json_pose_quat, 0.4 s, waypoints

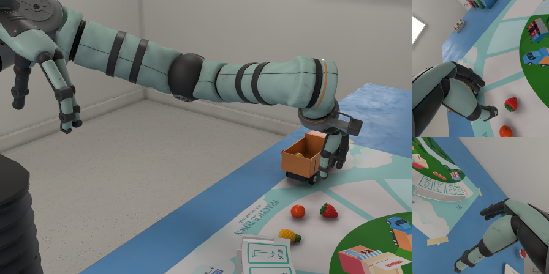R 433 14 301, 0 0 -100, 100 0 0, 81, tips 13 -10 103, 18 89 104, 3 90 105. L 608 460 100, -1 -1 -100, 0 -100 1, 41, tips 13 -12 105, 18 -66 106, 3 -66 105. Camera 884 -282 486, -55 74 -40, 80 60 0
{"right": {"position": [0.433, 0.014, 0.301], "rotation": [0.000, 0.707, 0.707, -0.001], "gripper": 0.081, "thumb": [0.013, -0.010, 0.103], "index": [0.018, 0.089, 0.104], "middle": [0.003, 0.090, 0.105]}, "left": {"position": [0.608, 0.460, 0.100], "rotation": [0.006, 1.000, 0.000, -0.004], "gripper": 0.041, "thumb": [0.013, -0.012, 0.105], "index": [0.018, -0.066, 0.106], "middle": [0.003, -0.066, 0.105]}}

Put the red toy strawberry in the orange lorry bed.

{"left": {"position": [0.613, 0.456, 0.018], "rotation": [0.001, 1.000, 0.009, -0.001]}}
